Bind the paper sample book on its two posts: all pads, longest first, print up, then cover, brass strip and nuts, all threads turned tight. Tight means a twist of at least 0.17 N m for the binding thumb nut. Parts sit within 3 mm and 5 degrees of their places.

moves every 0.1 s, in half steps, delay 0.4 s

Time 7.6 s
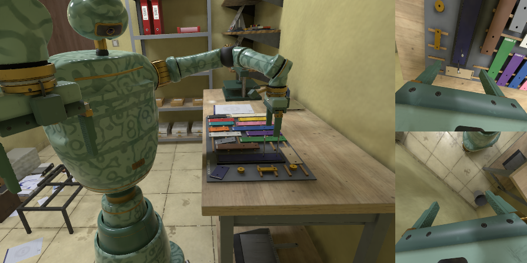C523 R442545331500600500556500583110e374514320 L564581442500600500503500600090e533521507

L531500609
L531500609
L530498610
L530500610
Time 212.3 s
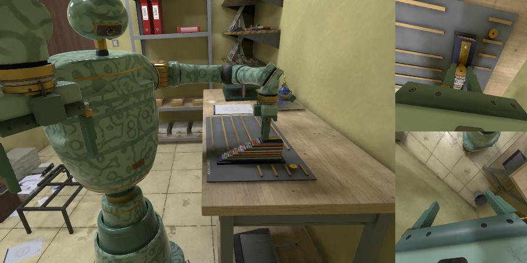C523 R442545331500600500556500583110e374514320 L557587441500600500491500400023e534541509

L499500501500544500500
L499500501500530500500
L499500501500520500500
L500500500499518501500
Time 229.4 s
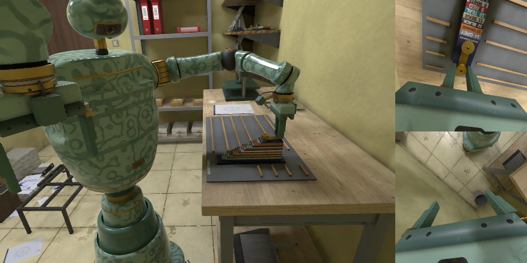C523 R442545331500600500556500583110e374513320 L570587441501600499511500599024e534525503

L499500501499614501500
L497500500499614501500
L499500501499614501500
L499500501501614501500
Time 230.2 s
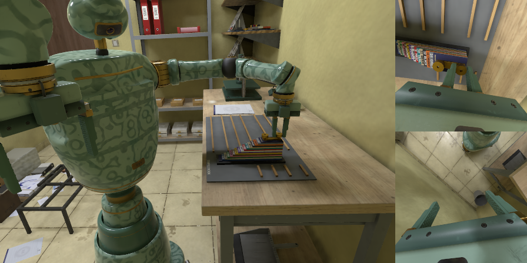C523 R442545331500600500556500583110e374513320 L570587441500600499598500478024e535533504

L497500500499614501500
L497502500499614501500
L497502500499614501500
L497502500499614501500
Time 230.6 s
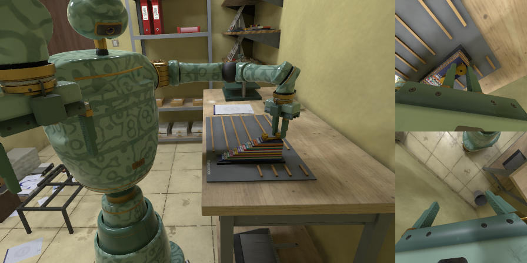C523 R442545331500600500556500583110e374513320 L570587441500600500549500413024e535538504

L497502500499614501500e500514497
L497502500499614501500
L497502500500614503500
L497502500500616503500
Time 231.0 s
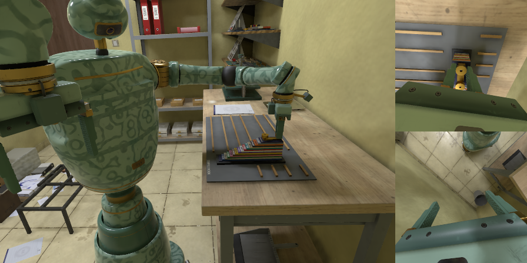C523 R442545331500600500556500583110e374513320 L570586441500600500468500405024e534542503

L497502500499608501500
L497502500499568501500
hold
hold
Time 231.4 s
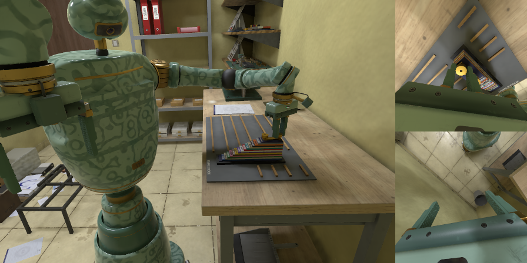C523 R442545331500600500556500583110e374514320 L570586441501600500408501460024e534546502

hold
L497502500500454500510
L497502500500406500509
L499498499500386500500
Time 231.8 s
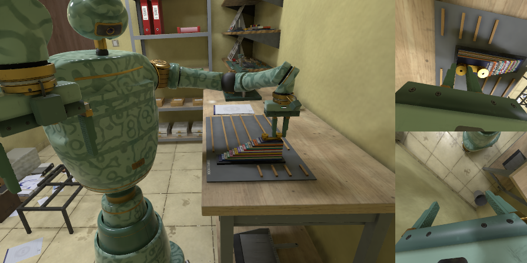C523 R442545331500600500556500583110e374514320 L570586441501600500401501510024e534549501

L500498500500386500500
L500498500501386499500
L499498501501386499500
L499498501501386499500
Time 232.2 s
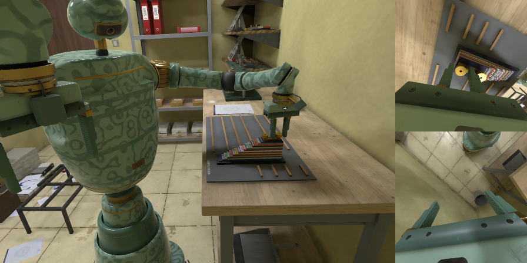C523 R442545331500600500556500583110e374514320 L570587441501600500402501478033e534547502

L499498501500386500500
L500498500500386500500
L500498500501386499500
L500498500501386499500
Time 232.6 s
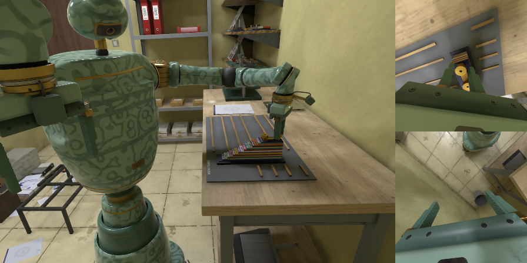C523 R442545331500600500556500583110e374514320 L570587441500600500451501413033e534543503

L499498501501386499500
L499498501501386499500
L500500500501386499500
L500498500500386497500
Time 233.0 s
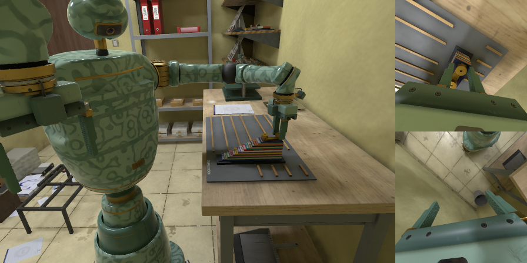C523 R442545331500600500556500583110e374514320 L570587441500600500532501405033e535538503

L500498500500386497500
L499498501500386500500
L499498501500386500500
L500498500500386500500e499474499
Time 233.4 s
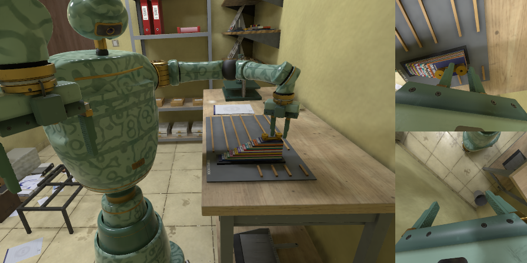C523 R442545331500600500556500583110e374514320 L570587441500600501592501461033e535535503

L499500499500386500500
L500498500501386499500
L499498501501386499500
L499498501500386497500
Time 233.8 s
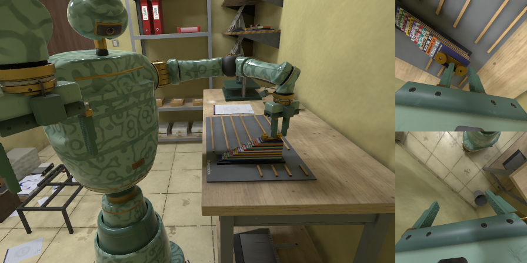C523 R442545331500600500556500583110e374514320 L570587441500600500591500542033e534531504

L499498501500386497500
L500498500500386500500
L500498500500386500500e497474492
L500498500500388497500
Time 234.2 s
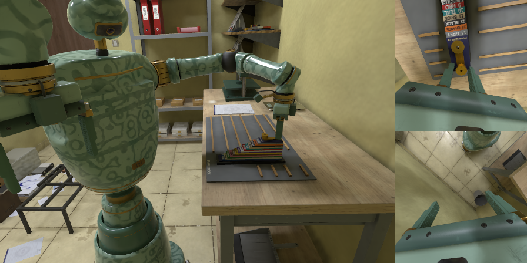C523 R442545331500600500556500583110e374514320 L570587441500600500529500596033e534526503

L499498501500394497500
L499500501500432500500
hold
hold
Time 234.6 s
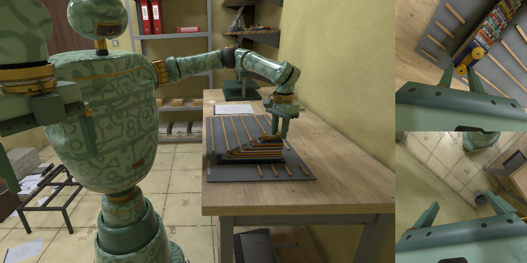C523 R442545331500600500556500583110e374513320 L570587441500600500448500586033e534521502

hold
L499498501500546500480
L499500501499592501500
L499500501499614501500
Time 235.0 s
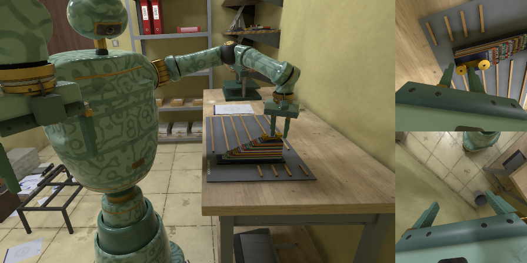C523 R442545331500600500556500583110e374513320 L570587441500600500413500550033e533518501

L500500500499614501500
L500500500500614500500
L500500500500614500500e502518504
L500502500499614501500
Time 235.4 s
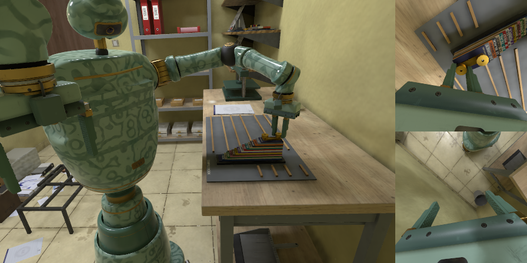C523 R442545331500600500556500583110e374513320 L570587441500600500434500575024e533520502

L499502501500614503500
L499502501500614503500
L497502500499614501500
L497502500499614501500
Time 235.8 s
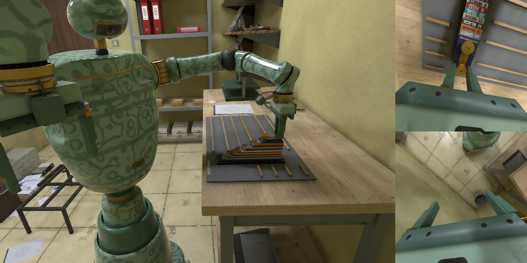C523 R442545331500600500556500583110e374513320 L570587441500600500511500599024e534525503

L497502500499614501500
L497502500500614503500e500514500
L497502500500614503500
L497502500500614503500
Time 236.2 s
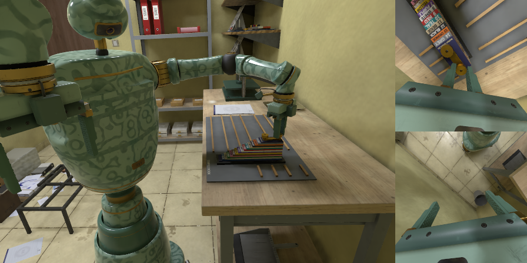C523 R442545331500600500556500583110e374513320 L570587441500600500581500558024e534530504

L497502500499614501500
L497502500499614501500
L497502500500614503500
L497502500500616503500
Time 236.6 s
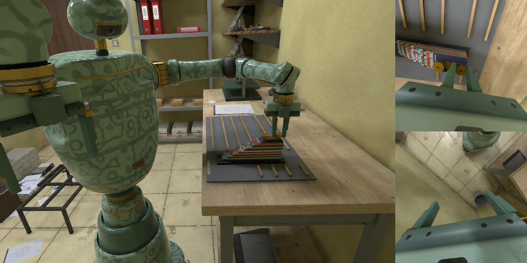C523 R442545331500600500556500583110e374514320 L570587441500600500598500479024e535533504

L497502500499616501500
L497502500499614501500
L497502500499614501500
L497502500499614501500
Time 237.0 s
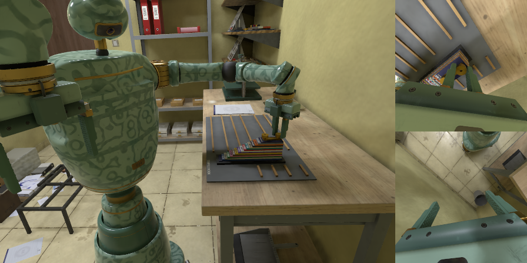C523 R442545331500600500556500583110e374514320 L570587441500600500550500413024e535538504

L497502500499614501500
L497502500500614503500
L497502500500614503500
L497502500499614501500
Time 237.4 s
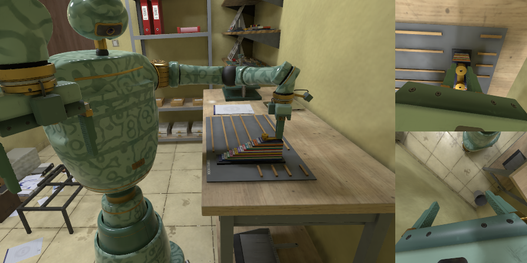C523 R442545331500600500556500583110e374514320 L570587441500600500468500405024e534542503

L497502500499604501500
L497502500499566501500
hold
hold
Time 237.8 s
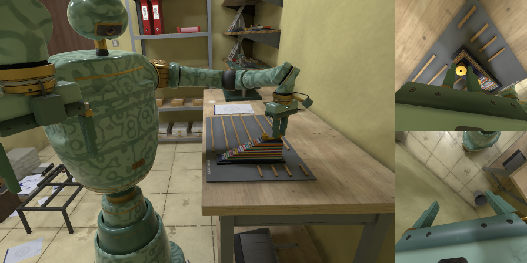C523 R442545331500600500556500583110e374514320 L570587441501600500408501460024e534547502

L497502500501500501500
hold
hold
L497502500500454500510
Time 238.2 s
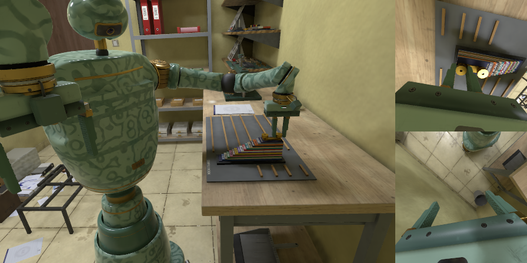C523 R442545331500600500556500583110e374514320 L570586441501600500400501509024e533550501

L497502500500406500509
L499500499500386500500
L500498500500386500500
L499498501501386499500
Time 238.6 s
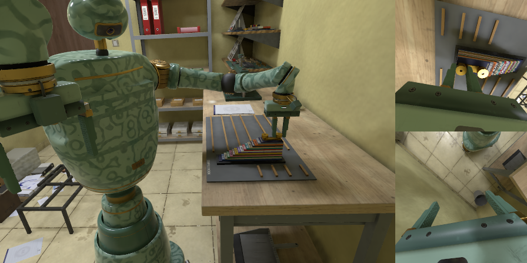C523 R442545331500600500556500583110e374514320 L570586441501600500400501509024e533550501

L499498501501386499500
L500498500501386499500
L500498500500386500500
L499498501500386500500
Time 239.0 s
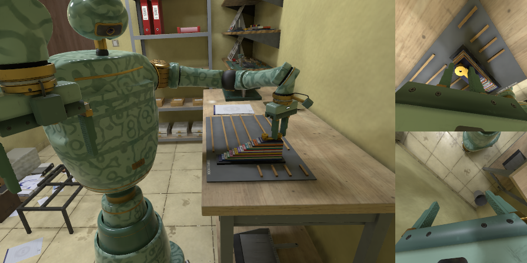C523 R442545331500600500556500583110e374514320 L570587441500600500420500439033e534546502

L499498501501386499500
L500498500501386499500
L500500500501386499500e500474503
L499500501501386499500
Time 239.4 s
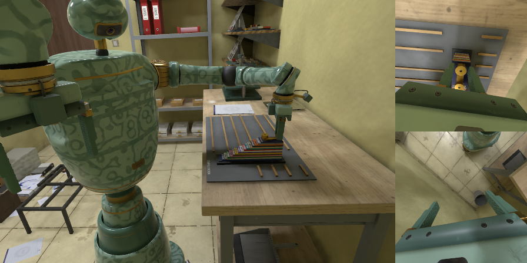C523 R442545331500600500556500583110e374514320 L570587441500600500492500400033e534541503

L499498501501386499500
L500498500501386499500
L500498500500386497500
L499498499499386499500
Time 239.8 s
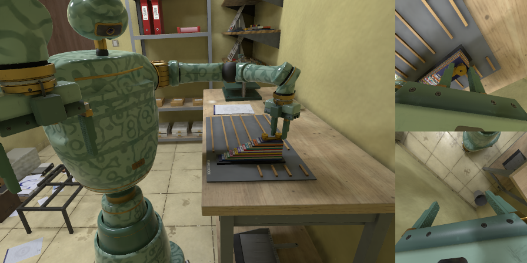C523 R442545331500600500556500583110e374514320 L570587441500600500569501427033e535537503

L499498501500386500500
L500498500500386500500
L500498500501386499500
L500498500501386499500
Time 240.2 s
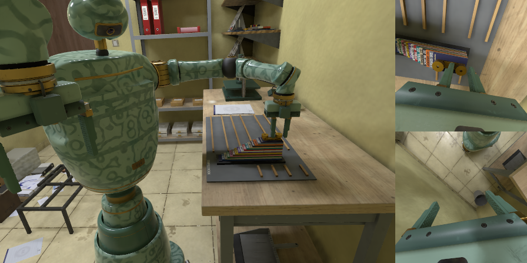C523 R442545331500600500556500583110e374514320 L570587441500600500600500503033e535532504

L499498501499386499500e497472500
L499498501499386499500
L499498501500386500500
L500500500501386499500
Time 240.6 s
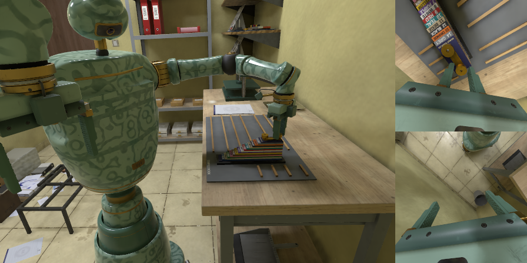C523 R442545331500600500556500583110e374514320 L570587441500600500565500576033e534528503

L500498500501388499500
L500498500500388500500
L499498501499394499500
L499498501500432497500
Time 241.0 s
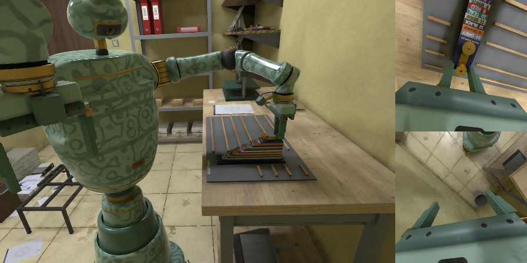C523 R442545331500600500556500583110e374513320 L570587441500600499487501599033e534523503

L500498500500474500500
hold
hold
L499500501500548500480
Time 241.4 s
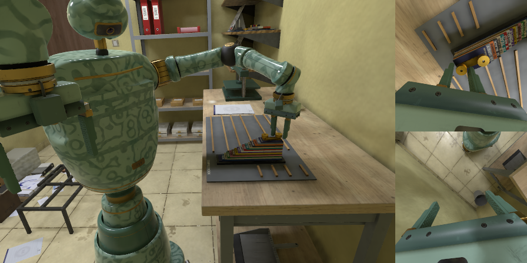C523 R442545331500600500556500583110e374513320 L570587441500600500419500558033e533519502

L497500500500594500500
L499500501500612500500
L499500501499614501500e502516507
L499500501499614501500
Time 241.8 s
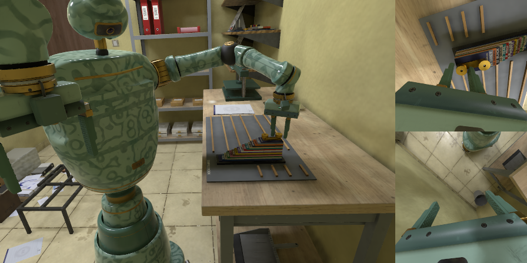C523 R442545331500600500556500583110e374513320 L570587441500600500413500549033e533518501

L500500500499614501500
L499500499499614501500
L497500500500614500500
L497500500500614500500
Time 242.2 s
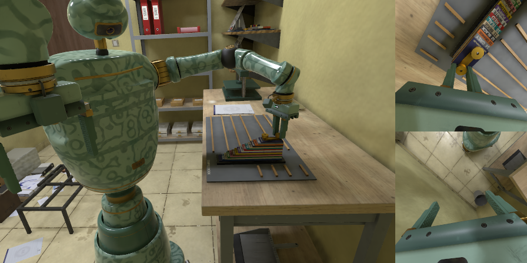C523 R442545331500600500556500583110e374513320 L570587441500600500469500595024e534522503

L497500500500614503500
L497502500500614503500
L497502500499614501500
L497502500499616501500
